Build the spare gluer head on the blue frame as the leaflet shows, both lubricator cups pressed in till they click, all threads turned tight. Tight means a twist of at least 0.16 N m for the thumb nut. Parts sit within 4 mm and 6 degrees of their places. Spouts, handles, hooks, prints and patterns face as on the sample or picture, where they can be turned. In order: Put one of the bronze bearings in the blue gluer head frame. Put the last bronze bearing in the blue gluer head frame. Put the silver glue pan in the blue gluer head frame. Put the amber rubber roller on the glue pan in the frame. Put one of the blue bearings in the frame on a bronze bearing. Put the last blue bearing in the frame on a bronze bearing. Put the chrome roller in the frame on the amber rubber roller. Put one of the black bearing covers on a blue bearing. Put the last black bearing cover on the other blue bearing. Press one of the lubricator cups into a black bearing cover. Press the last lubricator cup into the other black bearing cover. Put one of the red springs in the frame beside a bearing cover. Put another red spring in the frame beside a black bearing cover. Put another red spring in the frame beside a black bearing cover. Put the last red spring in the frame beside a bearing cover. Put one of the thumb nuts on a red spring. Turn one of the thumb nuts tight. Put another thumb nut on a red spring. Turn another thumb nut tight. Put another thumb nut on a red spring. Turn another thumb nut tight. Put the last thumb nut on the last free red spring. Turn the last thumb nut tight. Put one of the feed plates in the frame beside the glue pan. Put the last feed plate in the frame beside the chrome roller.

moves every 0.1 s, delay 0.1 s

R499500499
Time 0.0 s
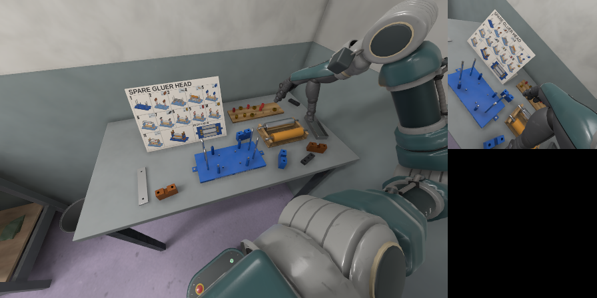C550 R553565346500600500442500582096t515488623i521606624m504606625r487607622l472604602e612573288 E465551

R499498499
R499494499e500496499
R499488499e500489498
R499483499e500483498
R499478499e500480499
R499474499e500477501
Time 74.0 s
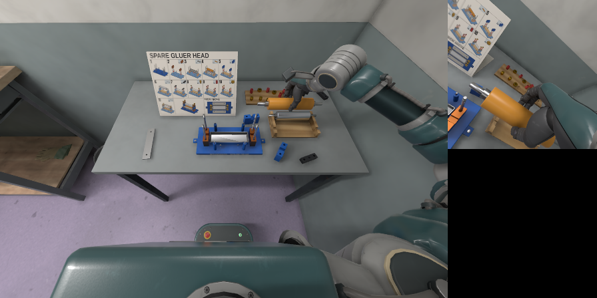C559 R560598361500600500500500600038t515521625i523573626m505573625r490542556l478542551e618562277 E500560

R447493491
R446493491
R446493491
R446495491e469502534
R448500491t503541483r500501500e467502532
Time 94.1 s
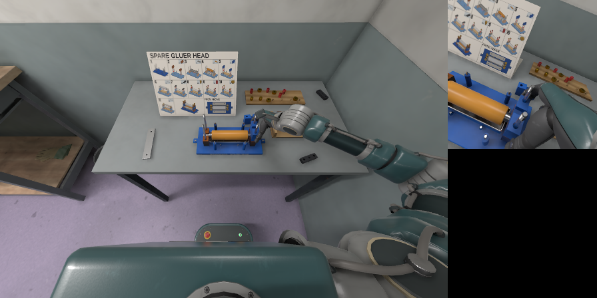C559 R536628352469595500500500600088t515495625i524598626m507598625r490540562l479539557e616577275 E500560

Rr500500502
Rr500500502
Rl501500501
R499495499
R499488499
R499477499
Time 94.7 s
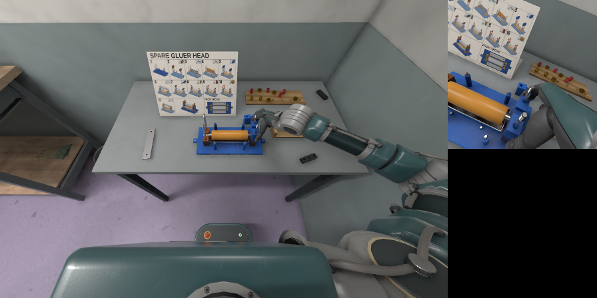C559 R536627352469595500500500600087t515496625i524598626m507598625r490540566l479539560e616576275 E500560

R499467499
R499461499t500497500i500502500m500503500
R498461499500498499500e503482504
R498467501500494499500e502484504
R499476505501488498500
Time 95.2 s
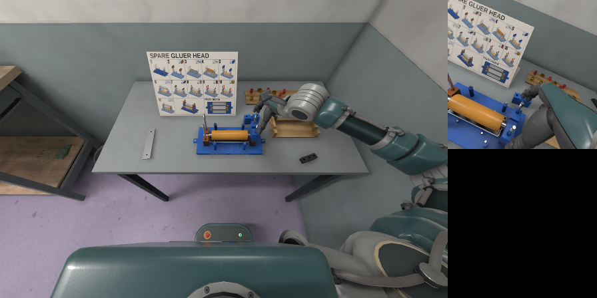C559 R536610352470595499498500600092t515493624i524600626m507600625r490540566l479539560e617571277 E500560

R500487509501484497500
R500494513501482497500
R499501515501482497500
R499505515501482496500
R500507513501482496500
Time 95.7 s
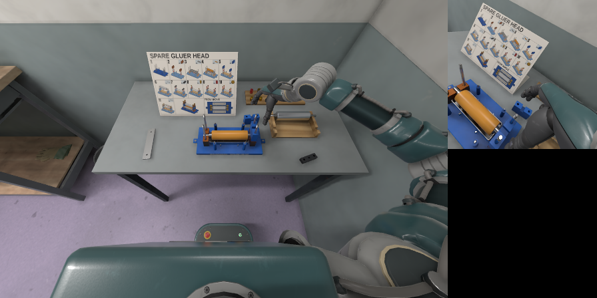C559 R537606358476597492469500595093t515493624i524600626m507601625r490540566l479539560e616568280 E500560

R500507513502481497500
R500507513502481497500
R499508513502481497500
R499508512502482497500
R500509512503482497500
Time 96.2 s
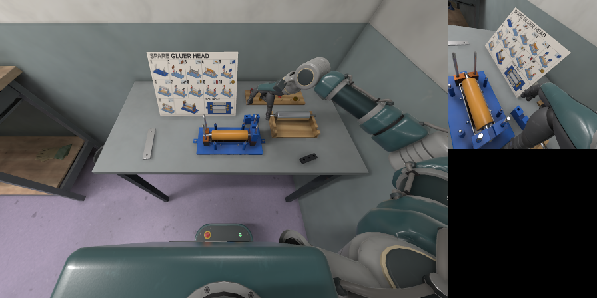C559 R537610365484598488439500579093t515493624i524600626m507601625r490540566l479539560e611570287 E500560

R500509512503481497500
R499510511503481497500
R499510511503482498500
R500510511503482498500
R501510511504481498500
